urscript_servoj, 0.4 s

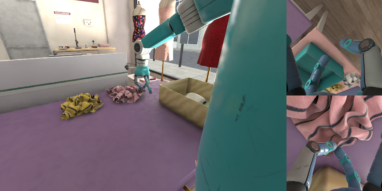R joints 60 71 -87 48 110 -63 106, 479 -628 861, 3 -1 -100, -51 -86 -1, 0, tips 0 -4 121, 96 0 108, 0 10 122, -96 0 108. L joints 68 77 -38 144 111 -101 65, 267 266 1102, 1 1 -100, -94 33 -1, 30, tips 0 22 123, 95 0 110, 0 -21 123, -93 0 111. Torso joints 490. Base. Head -58 25. Camera 125 -78 1116, 48 -77 -42, -85 -53 0
servoj([1.0519, 1.2387, -1.5160, 0.8439, 1.9187, -1.1044, 1.8504]) # right
rq_move(254) # right
set_thumb([0.000, -0.004, 0.121]) # right
set_index([0.096, 0.000, 0.108]) # right
set_middle([0.000, 0.010, 0.122]) # right
set_ring([-0.096, 0.000, 0.108]) # right
servoj([1.1824, 1.3482, -0.6636, 2.5104, 1.9385, -1.7616, 1.1346]) # left
rq_move(195) # left
set_thumb([0.000, 0.022, 0.123]) # left
set_index([0.095, 0.000, 0.110]) # left
set_middle([0.000, -0.021, 0.123]) # left
set_ring([-0.093, 0.000, 0.111]) # left
set_torso([0.490])
set_base([0.000, 0.000, 0.0000])
set_head([-1.0118, 0.4356])

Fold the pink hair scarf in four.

servoj([1.1125, 1.3322, -1.5005, 0.9907, 1.8838, -1.1816, 1.8142]) # right
rq_move(255) # right
set_thumb([0.000, 0.002, 0.117]) # right
set_index([0.097, 0.000, 0.109]) # right
set_middle([0.000, 0.000, 0.116]) # right
set_ring([-0.097, 0.000, 0.108]) # right
set_index([0.097, 0.000, 0.108]) # left
set_ring([-0.096, 0.000, 0.108]) # left
set_base([0.000, 0.000, 0.0003])
set_head([-1.0103, 0.4368])
